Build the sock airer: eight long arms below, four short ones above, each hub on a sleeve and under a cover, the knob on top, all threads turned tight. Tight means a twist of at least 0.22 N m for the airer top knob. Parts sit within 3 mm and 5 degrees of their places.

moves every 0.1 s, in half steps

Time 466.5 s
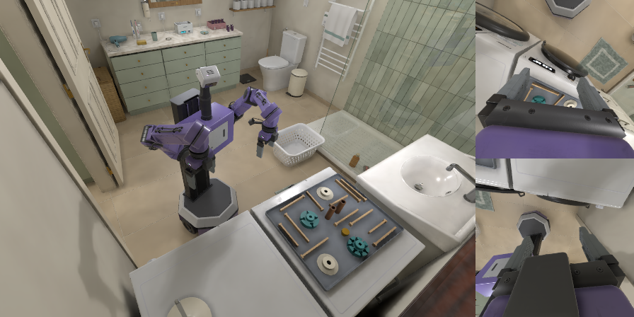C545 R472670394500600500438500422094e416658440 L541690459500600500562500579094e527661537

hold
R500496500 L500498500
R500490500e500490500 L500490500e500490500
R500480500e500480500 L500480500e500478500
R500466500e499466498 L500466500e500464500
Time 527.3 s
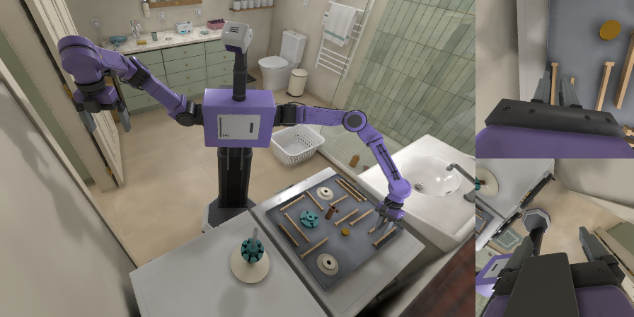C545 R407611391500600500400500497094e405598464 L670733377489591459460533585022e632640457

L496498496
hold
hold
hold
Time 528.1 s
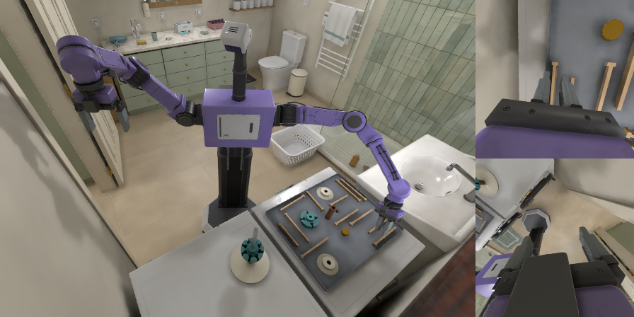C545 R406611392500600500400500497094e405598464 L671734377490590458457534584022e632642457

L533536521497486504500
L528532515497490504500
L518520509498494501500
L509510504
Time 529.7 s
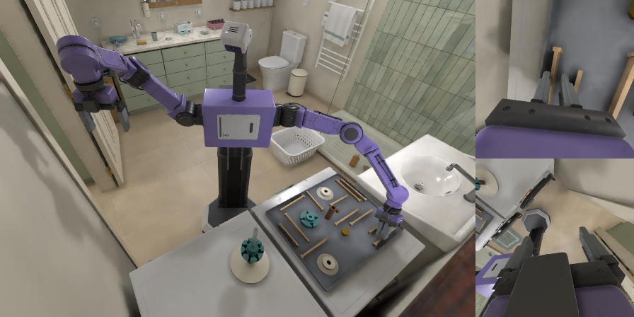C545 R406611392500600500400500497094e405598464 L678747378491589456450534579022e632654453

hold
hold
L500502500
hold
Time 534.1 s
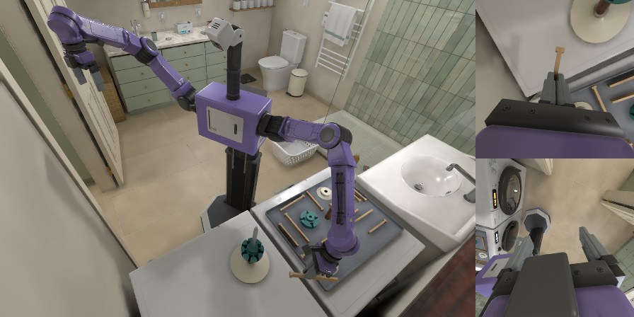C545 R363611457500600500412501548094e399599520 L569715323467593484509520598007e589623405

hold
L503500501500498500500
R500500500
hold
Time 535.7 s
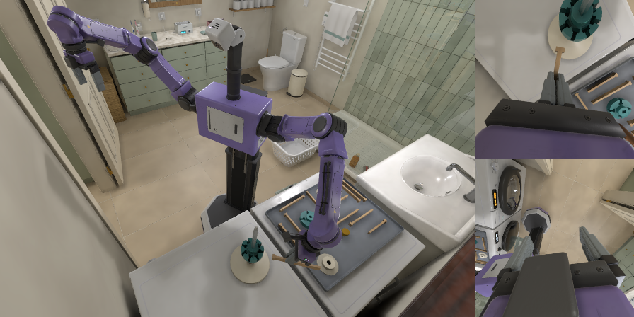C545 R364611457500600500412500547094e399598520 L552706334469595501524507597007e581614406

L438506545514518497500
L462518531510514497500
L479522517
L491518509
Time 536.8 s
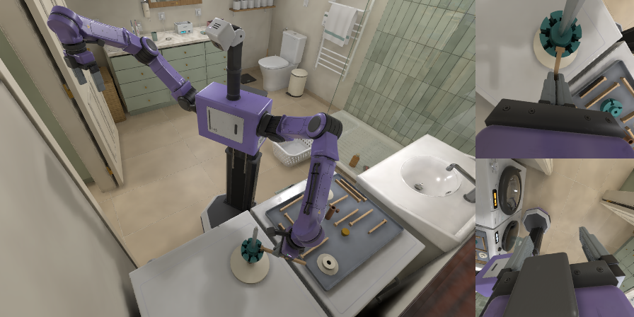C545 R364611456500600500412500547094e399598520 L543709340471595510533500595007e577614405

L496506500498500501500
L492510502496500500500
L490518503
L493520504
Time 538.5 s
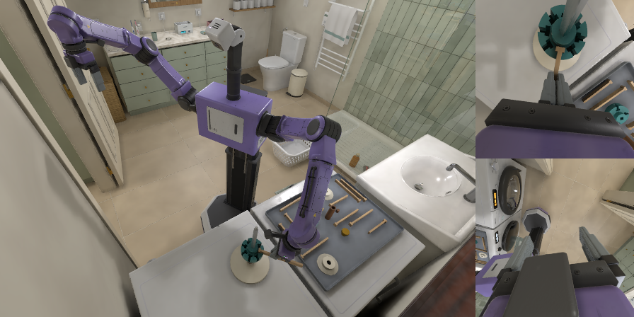C545 R364611457500600500412500547094e399598520 L542716341471595508532502595007e576615403

L500516500
L500516500
L501514502
hold
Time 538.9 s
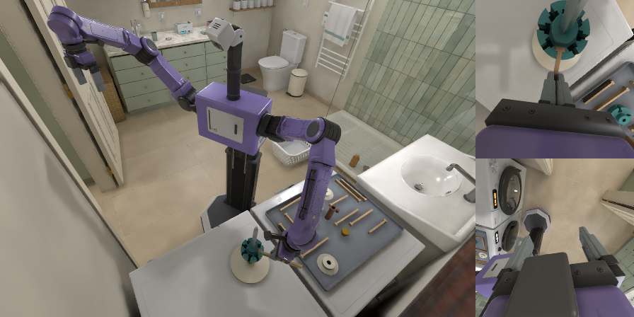C545 R364611456500600500412500547094e399598520 L542718341471595508532502595007e576616402

hold
hold
hold
L500500500500500500515
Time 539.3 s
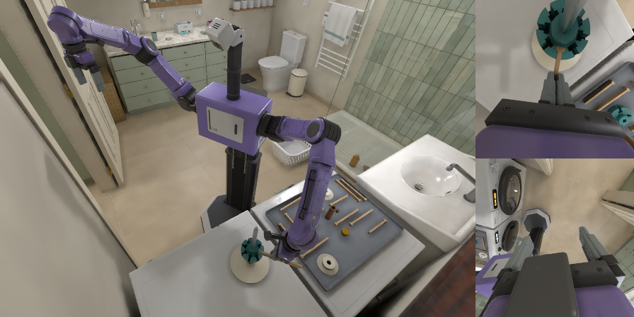C545 R364611456500600500412500547094e399598520 L542719341471595508532502595007e576617402

hold
hold
hold
L500494500
L500482500
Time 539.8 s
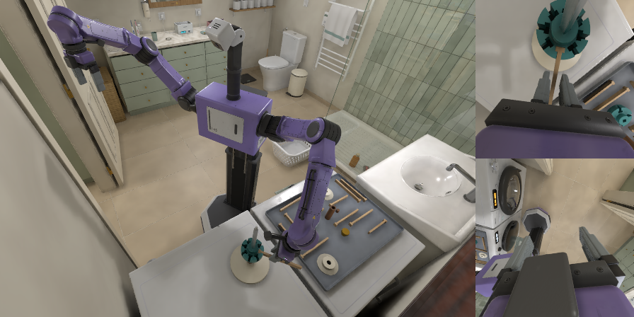C545 R364611456500600500412500547094e399598520 L542718341471595508532502595022e576617402

L500464500
L502446499
L515438499499498498500e510474524
L536438495498496496500e517478525
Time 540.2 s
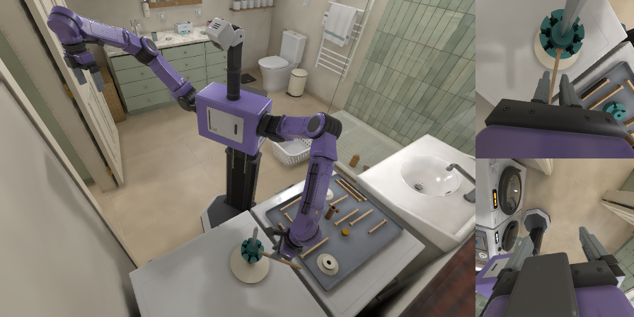C545 R364611456500600500412500547094e399598520 L543710341471596507532502595022e576613405

L568448493499492494500
L603462491498490492500
L634476495499486489500
L654492503499482489500
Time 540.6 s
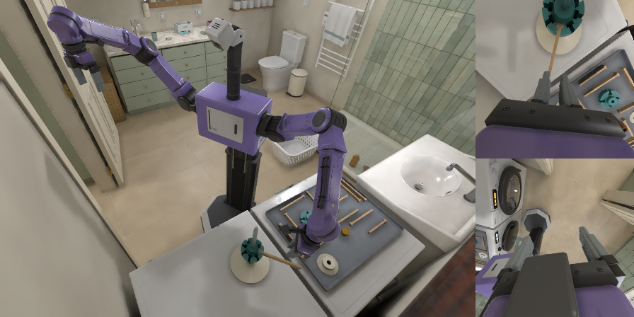C545 R364611456500600500412500547094e399598520 L559705339475597505526502597022e581611409

L664506514499478489500
L666518526500474491500e537498528
L664528540501472493500e514492520
L659534552501470493500e493486508
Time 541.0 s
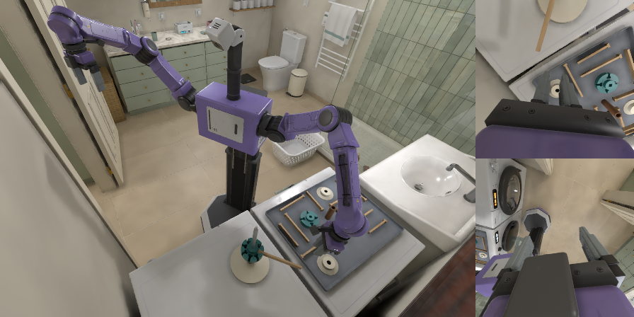C545 R364611456500600500412500547094e399598520 L584707343478598501513501599022e587611414

L652540562502468495500e481488498
L648542571500466496500e479494490
L642546581501466497500e485502488
L635548591500464500500e496510488
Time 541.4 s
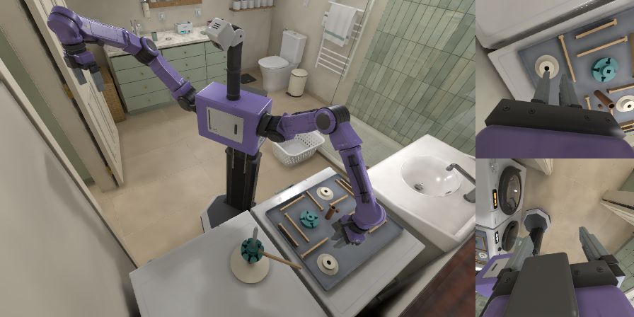C545 R364611456500600500412500547094e399598520 L607714354480598498495501600022e584609413

L627550600501464502500e508516489
L618554609499462503500e518522491
L607558614500462504500e530526496
L597560621498462505500e535532498
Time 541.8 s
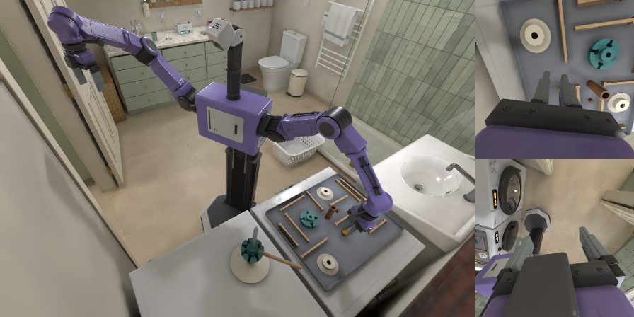C545 R364611456500600500412500547094e399598520 L625723370478597494475500597022e587612412

L586564627499462507500e539538498
L577566631497462508500e546542502
L566566626497466508500e546548502
L551564615496470509500e548548507
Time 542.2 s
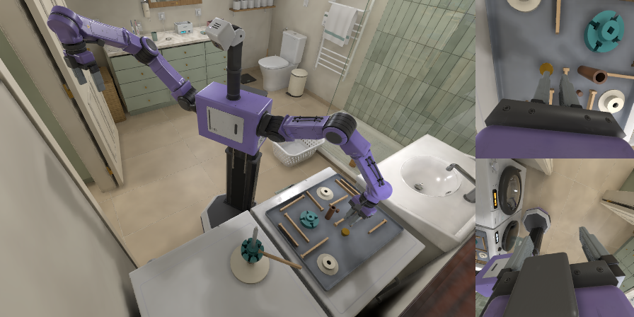C545 R364611456500600500412500547094e399598520 L637733390475596488456500590022e594619412

L534558590496476506500e542544508
L521548563498484505500e531536504
L512534537e518528500
L505520518500496500500
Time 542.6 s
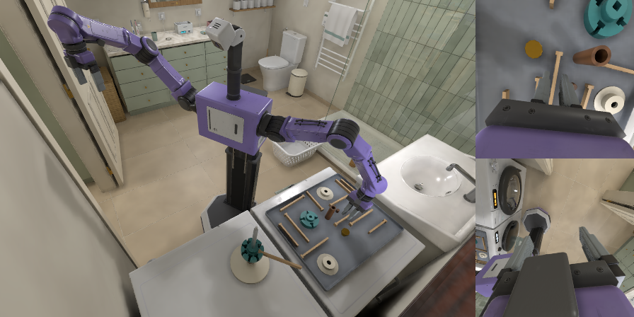C545 R364611457500600500412500547094e399598520 L641740400473595484449500586022e599625413

hold
hold
hold
hold
L501510502
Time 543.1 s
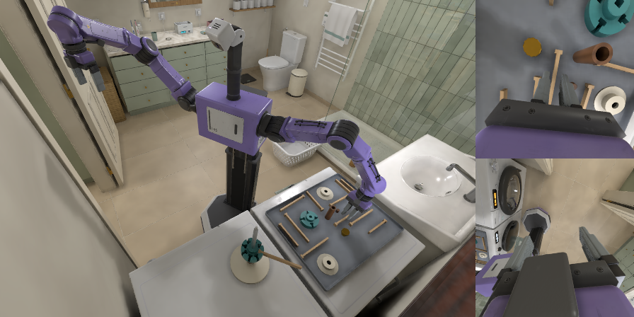C545 R364611456500600500412500547094e399598520 L641741400474595484448500586022e600626412

L501522502
L499538503
L500546500
L500544500
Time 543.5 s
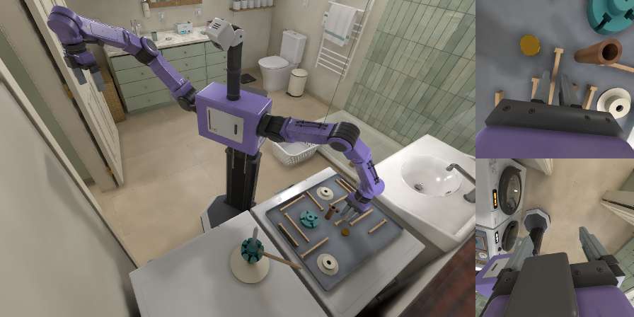C545 R364611456500600500412500547094e399598520 L641746401474595484448500586022e602629413

L500536500498500501500
L499524503
L500512500
hold
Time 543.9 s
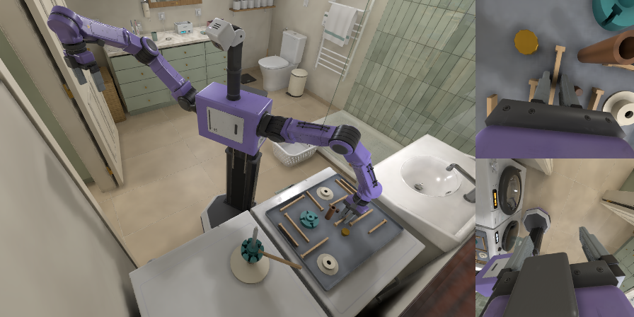C545 R364611456500600500412500547094e399598520 L641750401473595484448500586022e604632413

L500502500500500500478
hold
L500500500
hold
hold
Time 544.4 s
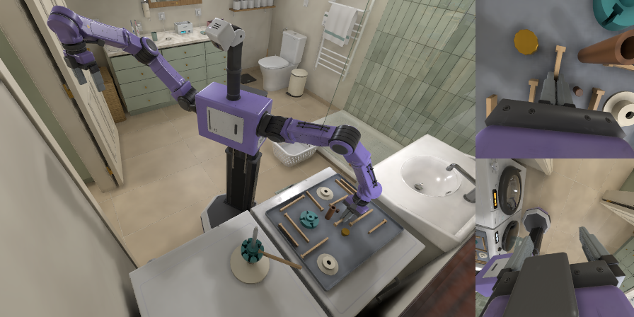C545 R364611456500600500412500547094e399598520 L641750401473595484448500586007e604632413

hold
L500488500
L500474500
L500448500
L498424501
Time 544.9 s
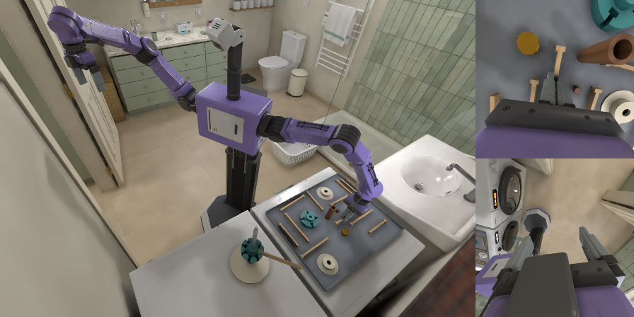C545 R364611456500600500412500547094e399598520 L641747401473595484448500586007e602630413

L492398502500502500500
L482380500501506502500
L463374503499514503500
L444378504498524505500
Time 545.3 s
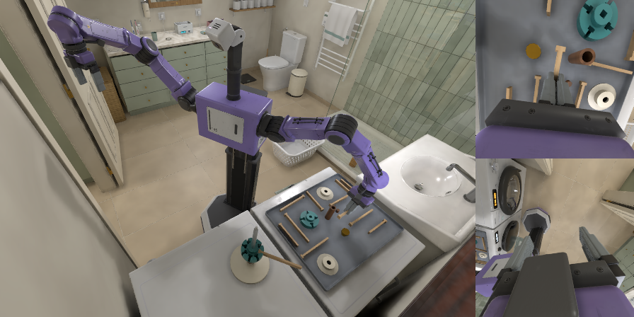C545 R364611456500600500412500547094e399598520 L639730401473595484450500587007e595619413

L418388506498536505500
L394400504497548508500
L369416503498562510500e398428507
L352432503498572510500
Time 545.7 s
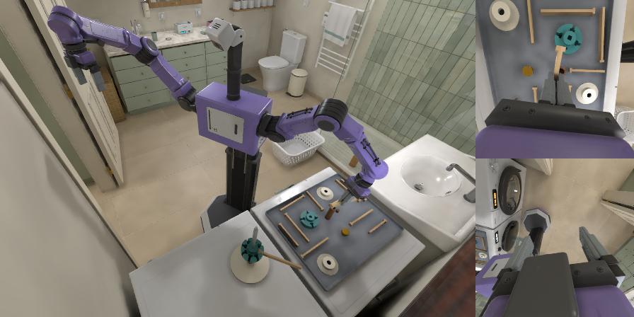C545 R364611457500600500412500547094e399598520 L625714401468594489471501596007e581605415

L340448502501582511500
L335462501503588510500
L333472497503592510500
L335480496504594507500
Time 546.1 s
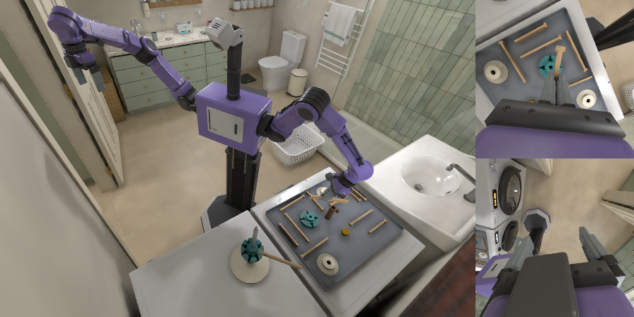C545 R364611456500600500412500547094e399598520 L600707401463593506515500599007e563597417

L338488494503596505500e386478522
L346492493503594505500e390486522
L366496492503584505500
L388498492502570504500
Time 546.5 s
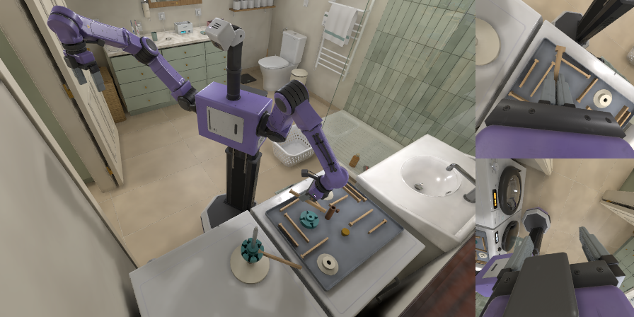C545 R364611456500600500412500547094e399598520 L576705400468592524560500580007e546594420

L419500494502552504500
L445500497501536502500
L470500497501522502500
L486500498
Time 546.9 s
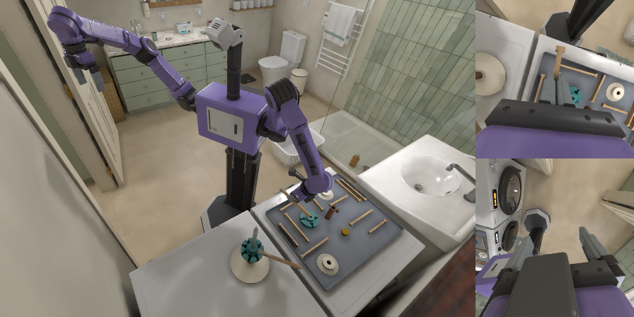C545 R364611456500600500412500547094e399598520 L565705399474591532577500563007e539594423

hold
hold
hold
hold
B500500504
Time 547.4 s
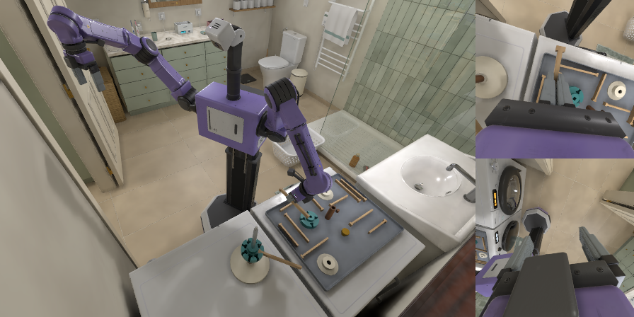C545 R364611456500600500412500547094e399598520 L564705399475591533579500562007e539594423

B500500518
B500500536
R504500496 B500500552
L504502500 B500500560
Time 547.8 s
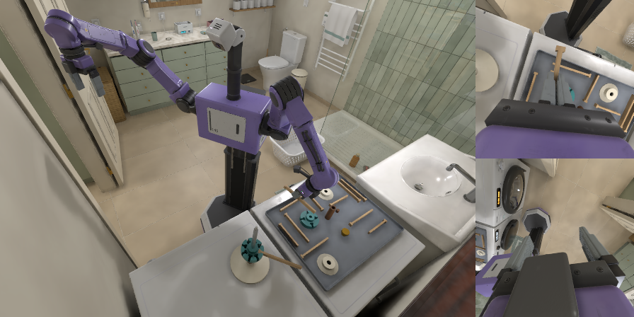C545 R368611444500600500408501539094e398598510 L573705405472591530573500569007e546594426

R506498495 B500500562
B500500556
B500500545
R496500504 B500500527
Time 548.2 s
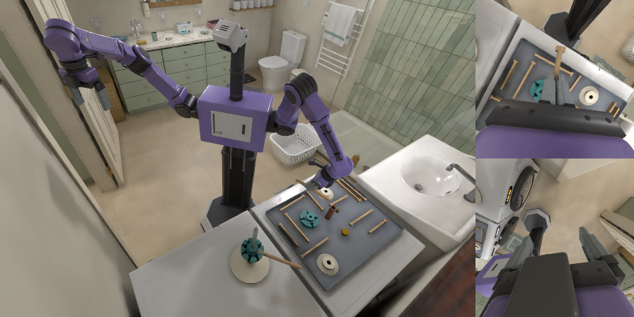C545 R381611421500600500403500523094e398598491 L589705417467591525560500580007e558594434

hold
R494500505 L496498497
hold
hold
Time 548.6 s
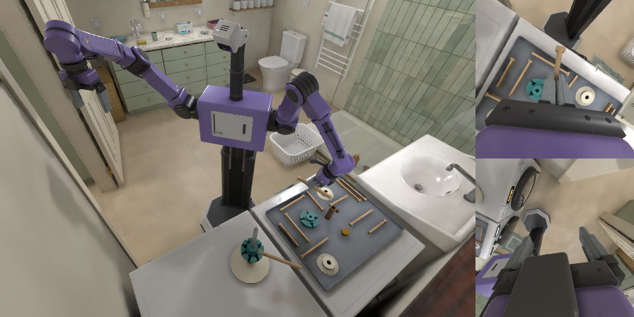C545 R382611420500600500402500522094e399598490 L590705419467591524559500581007e559594435

R502500499
hold
hold
hold
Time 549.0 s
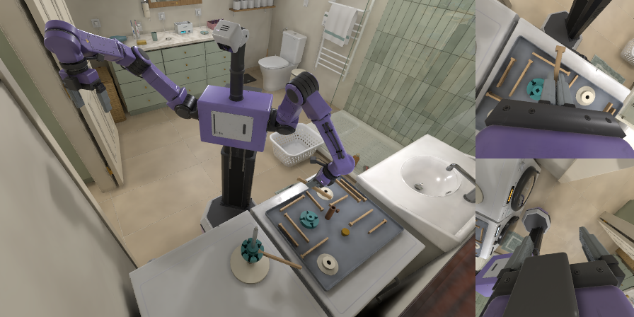C545 R382611420500600500402500522094e399598490 L590705419467591525559500581007e559594435

hold
L491500496500506500500
L479500490500516500500
L459500480500532500500
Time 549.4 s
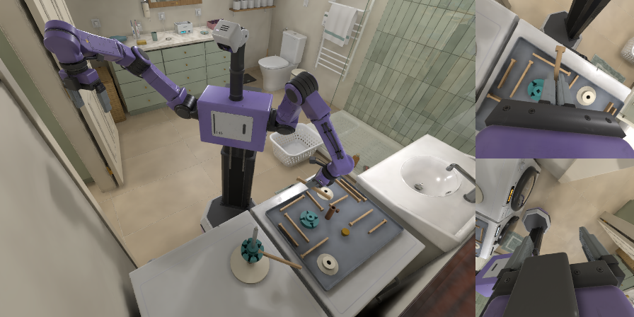C545 R382611420500600500402500522094e398598490 L589705418467591525561500579007e558594435

L435500470500548500500
L408500455500570500500
L385502441500588500500e421512504
L371504431501604502500e416518502
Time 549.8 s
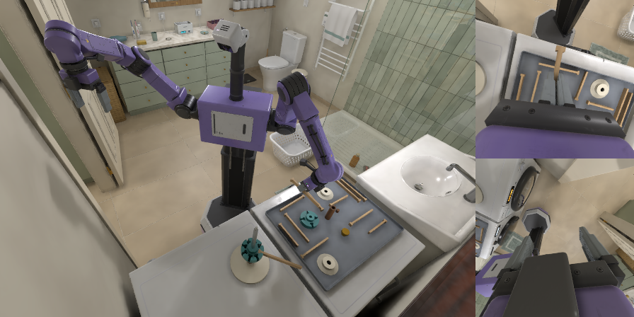C545 R382611420500600500402500522094e398598490 L577705412478591535583499555007e550595436

L363506424501614502500e440516501
L359506417499620503500e467512497
L358506410496624502500e488512486
L361504402495626503500e486520476
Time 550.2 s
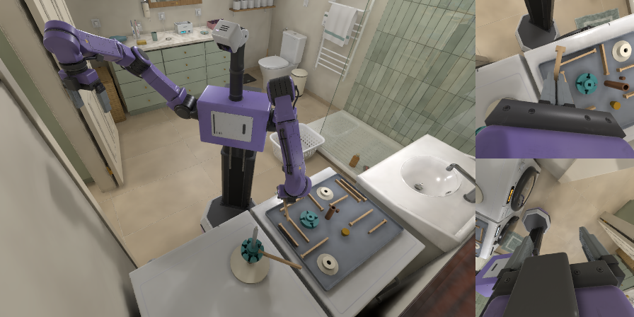C545 R382611420500600500402500522094e398598490 L556706400503591542600499496007e542597435

L360504396495628503500e486528467
L360504391494630505500e484538459
L360504387494630505500e481544454
L361504384493632508500
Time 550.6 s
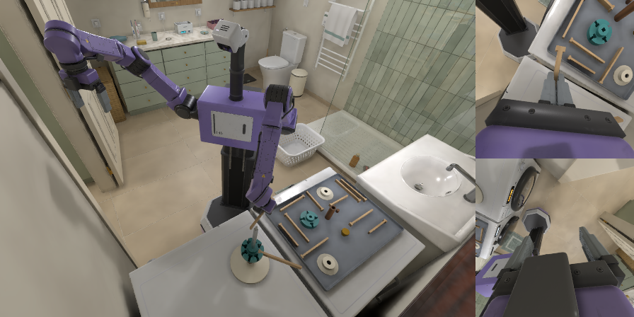C545 R382611420500600500402500522094e398598490 L535707384527592529574500433007e539602429

L365504384494632510500
L371506386496630509500
L380508390496624511500
L397512402498608510500
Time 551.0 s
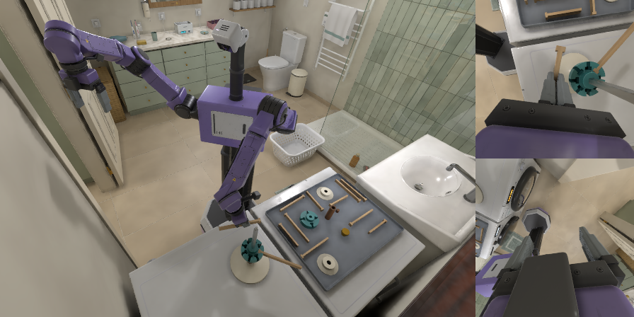C545 R382611420500600500402500522094e398598490 L514708366535594506513501401007e534611423

L416514419497590508500
L441518440498566505500
L462520461498544505500
hold
